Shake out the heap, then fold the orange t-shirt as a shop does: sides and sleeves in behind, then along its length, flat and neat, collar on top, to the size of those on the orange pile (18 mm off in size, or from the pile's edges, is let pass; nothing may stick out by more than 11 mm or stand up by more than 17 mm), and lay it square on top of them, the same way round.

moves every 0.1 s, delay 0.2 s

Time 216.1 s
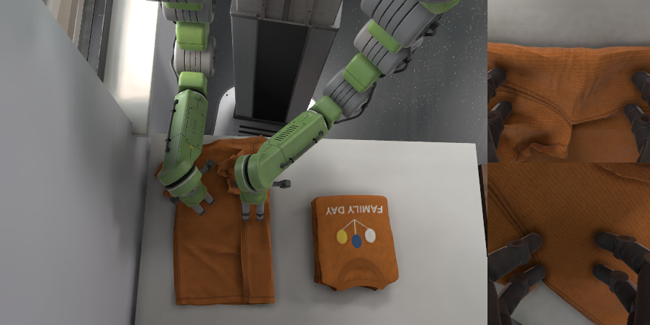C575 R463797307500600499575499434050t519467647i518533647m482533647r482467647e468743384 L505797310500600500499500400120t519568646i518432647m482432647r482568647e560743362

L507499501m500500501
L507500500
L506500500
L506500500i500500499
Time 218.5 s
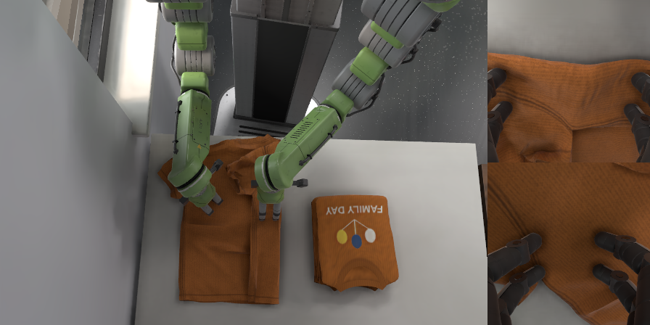C575 R469797307500600500576500435049t519467647i518533647m482533646r482466647e468743384 L515797310500600500501500400120t518568646i518432647m482432646r482568647e566743367

R507500501i500501500 L506500502
R507500500m500501500 L506500502
R507500500500499500500 L507500501i500500501
R507500500 L507500501500499500500
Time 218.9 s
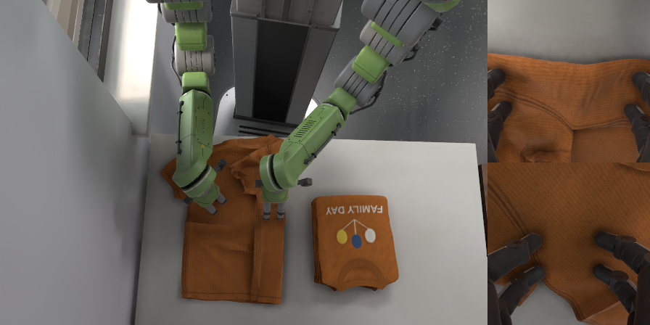C575 R472797307500600500576500436049t519467647i518533647m482533646r482467647e468743384 L518797311500600500502500400120t519568647i518432646m482432647r482568647e567743369

R507500500 L507500501r500499500
R507500501 L507500502t500499500
R507500501 L507500502500499499500
R506500501500499500500 L506500502i500501500
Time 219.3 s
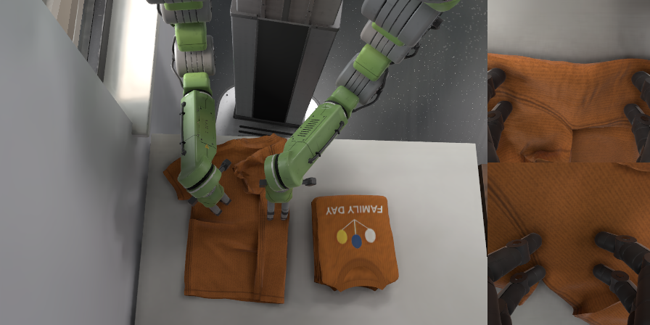C575 R474797307500600500577500436050t519467647i518533647m482533646r482467647e468743384 L520797311500600500503500400121t519568647i518431647m482432647r482568647e568743370

R504500500m500500501 L504500501
hold
Lr500500499
hold
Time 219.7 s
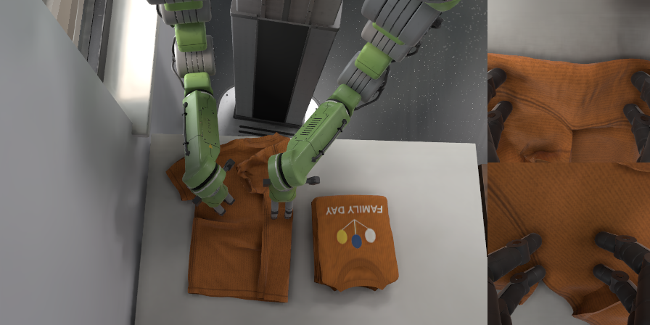C575 R476797307500600500578500437050t519467647i518533647m482533647r482467647e468743384 L523797311501600500503500400119t519568647i518432647m482432647r482568647e569743372

R500499501t500503500i500498500m500497500r500503500e500505500 L500499500t500497500i500503500m500502500r500497500e500505500
R500493501t500504499i500494499m500493498r500506499 L500493500t500492500i500509500m500508500r500492500
R500485501t500514497i500480495m500479494r500520495 L501485501t500488500i500512500m500512500r500486501
R500477500t500522493i500468489m500467488r500532489 L500477501i500512500m500511500r500487501
R500474501t500521493i500471489m500471489r500529489 L500474501499501500500t500493500i500512500m500511500r500487500
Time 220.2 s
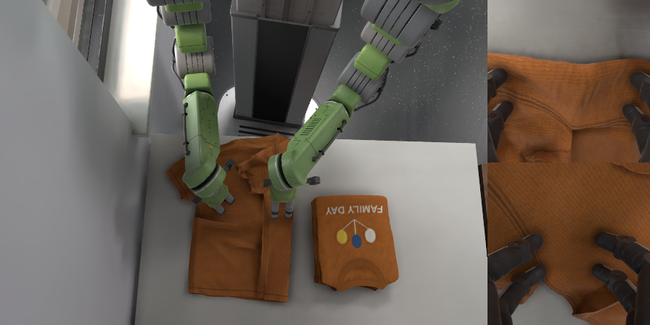C575 R477796307500600500578500437046t519469646i518532646m482531647r482469646e468744384 L523796311501600500504500400113t519565647i518435647m482434647r482565646e569744371

R500478501t500492503i500511504m500513504r500488504 L499477499498506500500t500496500i500512500m500511500r500488500
R500489501i500522508 L499486499498506500500t500496500i500512500m500511500r500489500
R500497501 Lt500494500i500512500m500511500r500488500
Lt500492500i500512500m500512500r500488500
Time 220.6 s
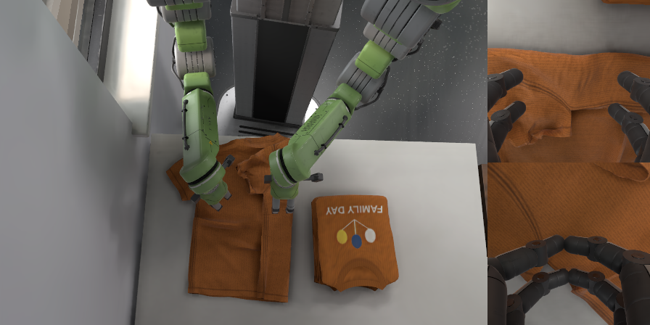C575 R476787307500600499578500437001t519488641i518505638m482507640r482492640e468742382 L523787311500600498500498400088t519554647i518450647m482448647r482549647e569743371

Lt500491500i500512500m500512500r500488500
Lt500491500i500512500m500512500r500489500
Lt500491500i500505500m500510500r500495500
Lt500489500i500505500m500505500r500496500
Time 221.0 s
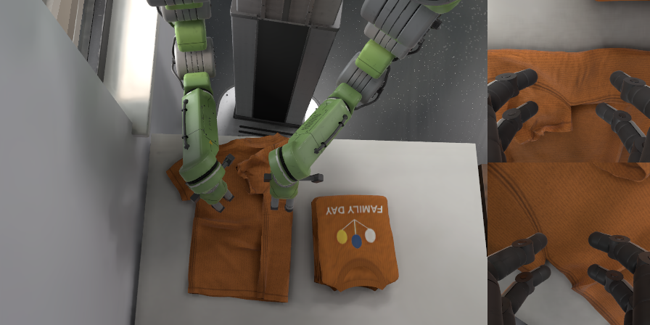C575 R476786307500600500578500437039t519472647i518527646m482528646r482472647e468742382 L522785311500600498498498400066t519546647i518464647m482462647r482536647e568742370

Lt500488500m500504500r500498500
Lt500493498i500513497m500512497r500487497
Lt500485496i500525492m500526492r500475492
R500498501 L500498499499502500500t500499500i500501500m500501500r500499500
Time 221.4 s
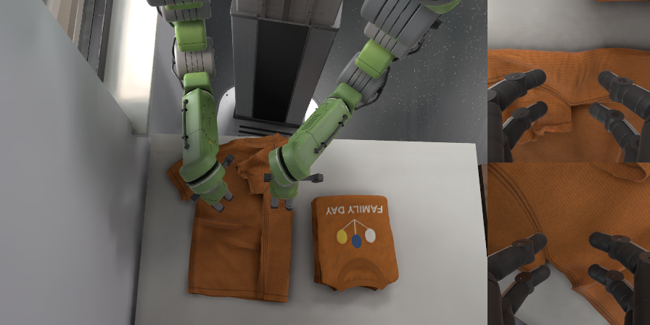C575 R476786307500600500577500437039t519472647i518527646m482528646r482472647e468742382 L522785311501600498498498400044t519531647i518471647m482471647r482529647e568742370

R498497502 L498494495498505500500t500500501i500491502m500492502r500509502
R496495504500501500500 L496491489497509500500i500485504r500515504
R494493506500502500500 L493488483496513500500
R493492507500502500500 L492486480495515499500
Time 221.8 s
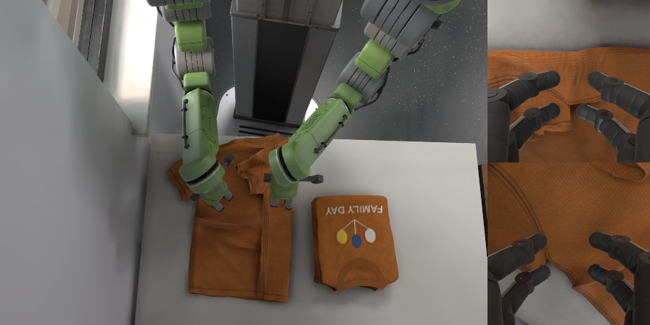C575 R476786308500600500577500437039t519472647i518528646m482528646r482472647e468742382 L522785310500600496495496400030t519526646i518480645m482480645r482520645e568742370

R493492508500502500500 L491485480495516499500
R493492508 L490487480495517500500
R494492507500502500500 L489488480495517500500
R493493507 L489489479495516500500
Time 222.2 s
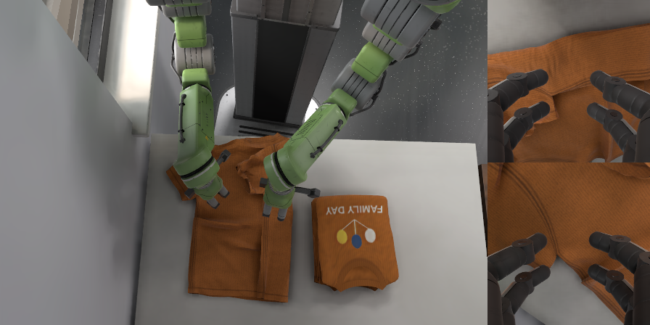C575 R473783310500600500576500435039t519472647i518528646m482528646r482472647e468741384 L519779302500600490475491404039t519528646i518472646m482473646r482528646e564741365

R493493508500502500500 L488489480495516500500
R493494508500502500500 L487490480494516500500
R494494508500502500500 L487492480494516500500
R494496508500502500500 L486493480494516500500
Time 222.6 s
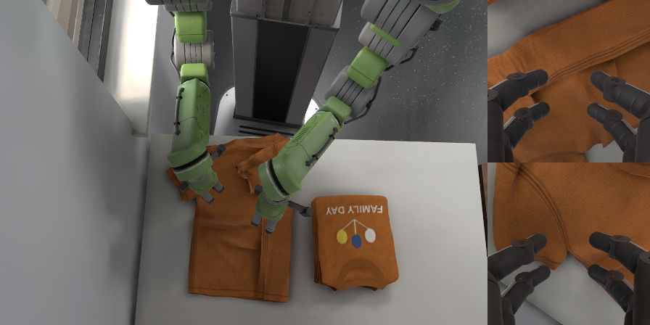C575 R470780313500600500574500433039t519472647i518528646m482528646r482472647e468740387 L514775292497599484453485413039t519528646i518472646m482473646r482528646e560740360

R493496508 L486494480495516500500
R493497508500502500500 L485496481495517500500
R494498508 L485497480495517499500
R494499508501502501500 L485498480494516499500
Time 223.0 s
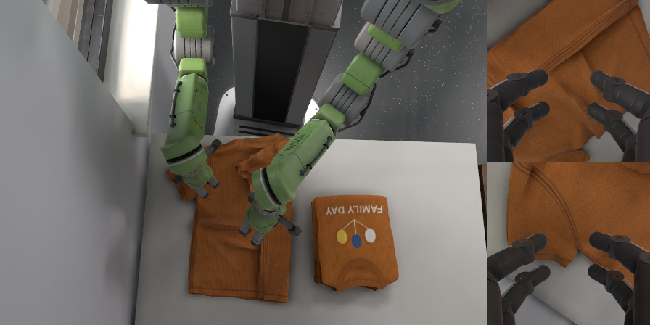C575 R467778316500600499572499431039t519472647i518528646m482528646r482472647e468739389 L508772284493597478434479428039t519528646i518472646m482472646r482528646e556739354

R494499508501502501500 L484498480494515497500
R493500508500502500500 L483500481494515496500
R493500508500502500500 L481499481494515495500
R494500509500502500500 L480500481494514495500
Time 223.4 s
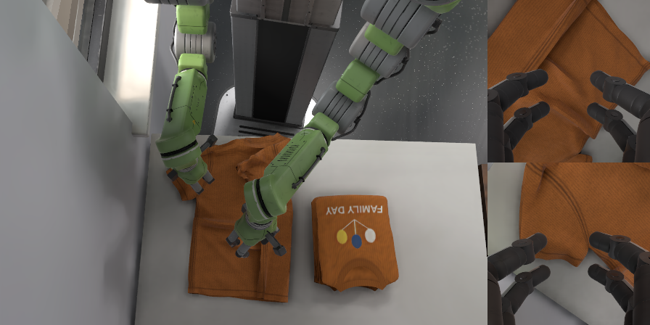C575 R464778319500600500570500429039t519472647i518528646m482528646r482472647e469739392 L502772275491596473419477447039t519528646i518472646m482472646r482528646e552738349

R494499509500503500500 L479501480494514495500
R494500508 L479502481494515495500
R494500508500502500500 L478502481494515496500
R494500509500502500500 L477502481494515496500
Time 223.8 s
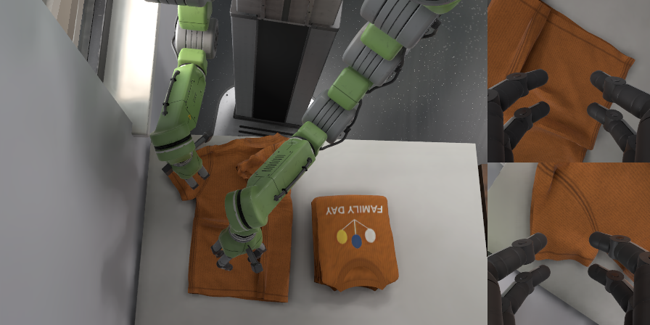C575 R462778322500600500568500427039t519472647i518528646m482528646r482472647e470738395 L494772266492594468408481467039t519528646i518472646m482472646r482528646e546735343

R494500509500503500500 L476502480494514495500
R494500508 L475504481494515495500
R494500508500502501500 L474505481494515496500
R494500509500502501500 L474506481494515496500
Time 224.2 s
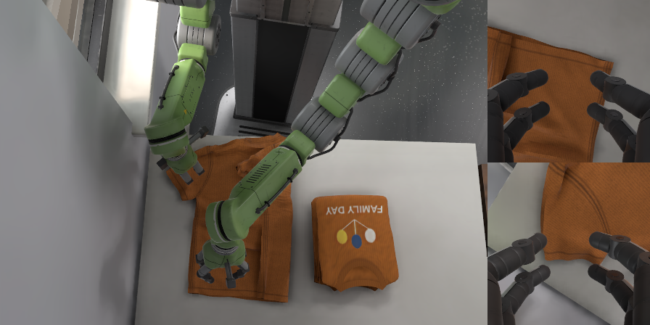C575 R459778325501600500566499425039t519472647i518528646m482528646r482472647e471738398 L484773257492592462402486488039t519528646i518472646m482472646r482528646e539732337

R495501509500503500500 L473506480493515495500
R495501508 L476506483494513496500
R496500506500501500500 L481505487496510497500
R498500504500501501500 L489504492497507499500
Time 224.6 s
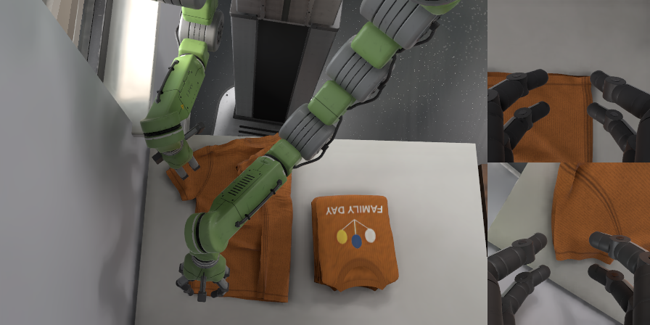C575 R456778328500600500563500422039t519472647i518528646m482528646r482472647e472738400 L473776248490590457401494511039t519528646i518472646m482472646r482528646e532728331

L496501497
hold
L501499501
hold
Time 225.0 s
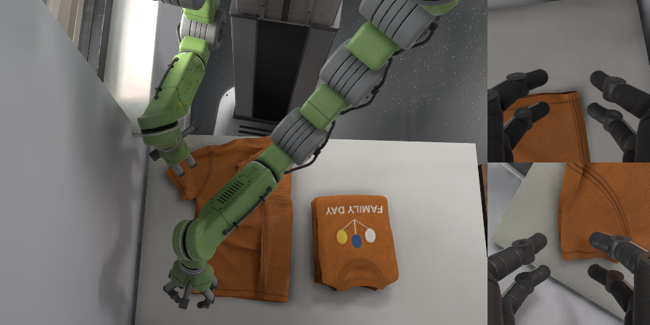C575 R454779329500600500562500422039t519472647i518528646m482528646r482472647e473738401 L467778244488588455402498521039t519528646i518472646m482472646r482528646e528725328

R501501501t500505500i500496500m500496500r500505500 L501502501t500496500i500504500m500505500r500495500
R500505501 L500505501500499499500
R499510501t500505500i500496500m500496500r500505500 L500510502t500496500i500504500
R499515501500500500500t500503499i500497499m500497499r500503499 L499513502500498499500i500503499m500504499r500497499
